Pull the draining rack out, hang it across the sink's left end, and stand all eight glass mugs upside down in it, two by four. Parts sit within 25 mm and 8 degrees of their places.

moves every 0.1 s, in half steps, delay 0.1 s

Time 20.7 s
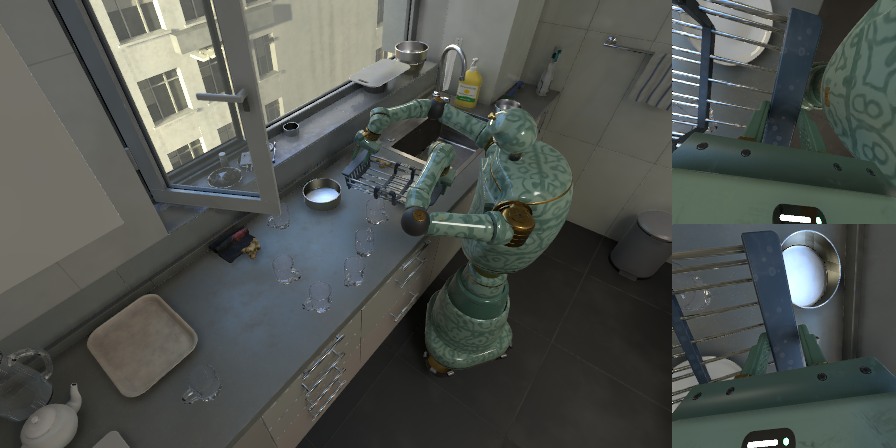C545 R520733589459591493421468552040e609692628 L597734536514596524584501446039e560700463

B483449491
B483450491
B483450491
B483450491
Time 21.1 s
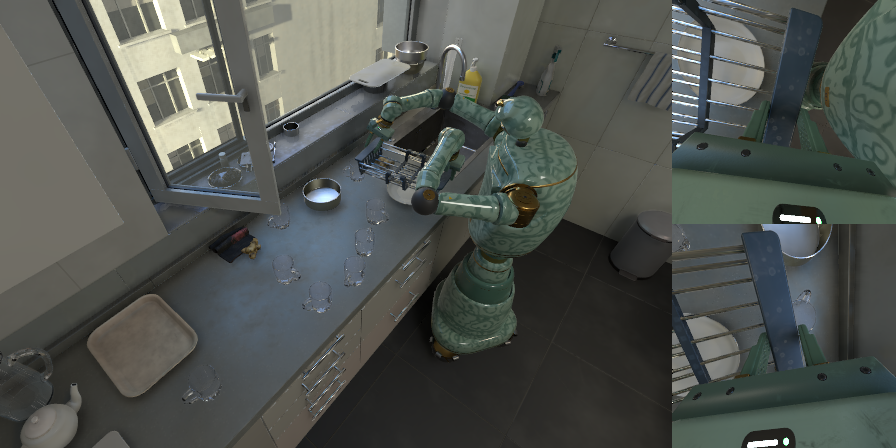C545 R535733614459591495422468554040e625692650 L611734558515596523582501443039e572700486

B483451491
B484453491
B484453492
B484454492
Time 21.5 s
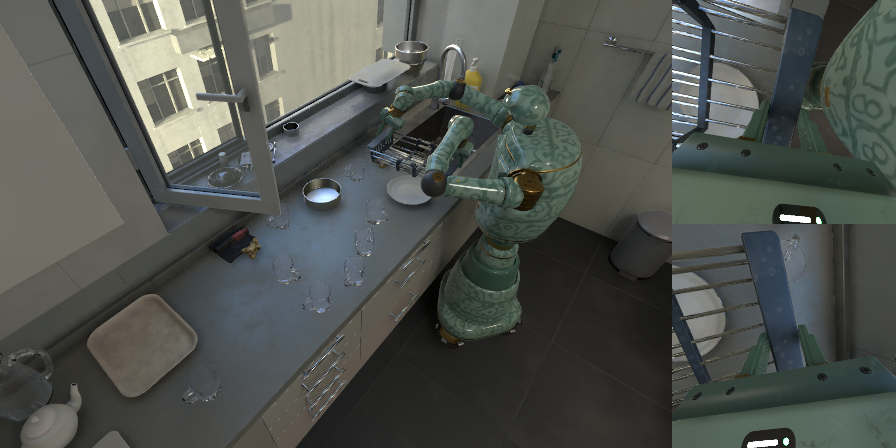C545 R550733636459591496424468556040e641692670 L625734579515596523581501441039e584700508

B485455492
B486457492
B486458492
B486460493
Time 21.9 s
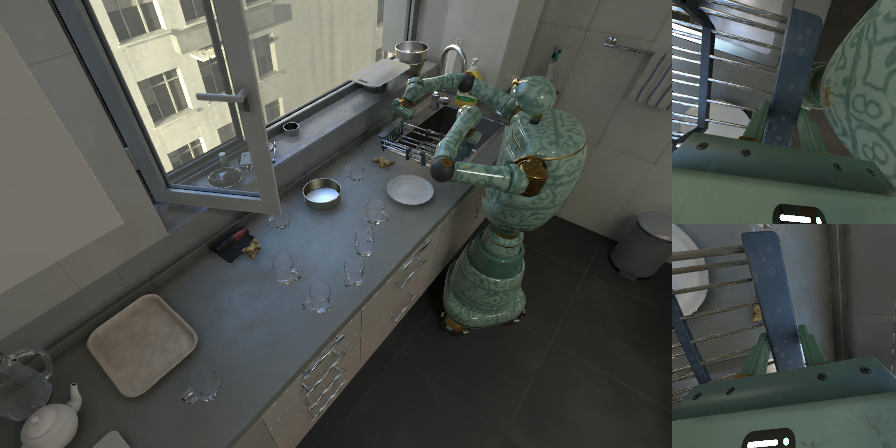C545 R565733657459591497425468558040e656692688 L637734598516596522579501439039e594700527

B487462493
B487464493
B488465494
B489467494
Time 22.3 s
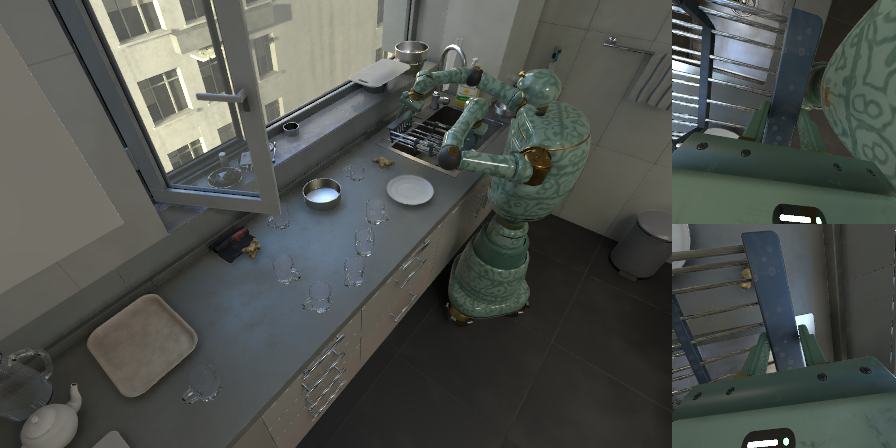C545 R578733674459591498426468560040e669692703 L649734613516596522578501438039e604700543

B490469494
B490472495
B491474496
B492476496
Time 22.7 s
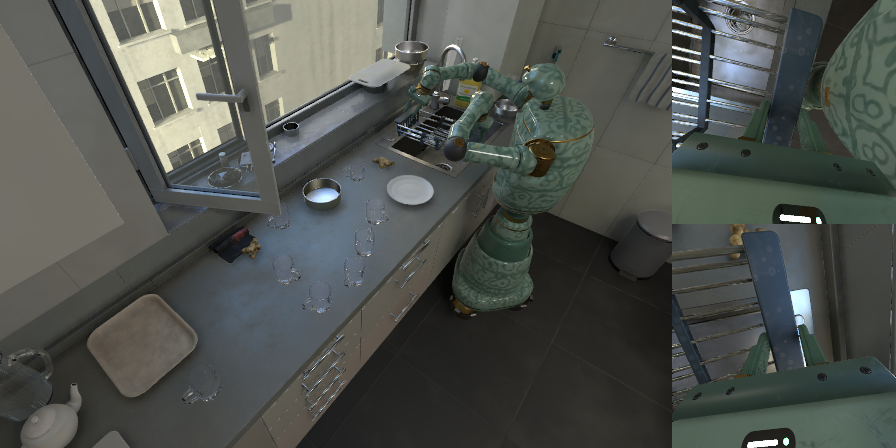C545 R588733687459591498427468561040e679692714 L658734625517596522577501436039e612700556

B493479496
B494481496
B495483497
B495486498
